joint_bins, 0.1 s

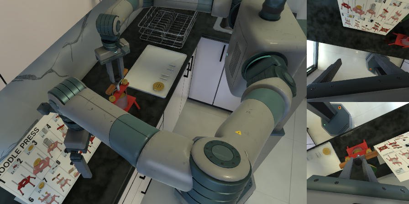R joints 89 15 -82 93 -90 98 130, 596 6 1149, 0 0 -100, 78 63 0, 35. L joints 125 55 -122 96 -71 86 -145, 600 413 1230, 0 0 -100, 0 -100 0, 128. Torso joints 849. Camera 397 749 1891, 3 -64 -77, -100 -6 0

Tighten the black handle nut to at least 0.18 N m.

128 128 128 128 128 128 85 70 128 128 128 128 128 128 128 255 128
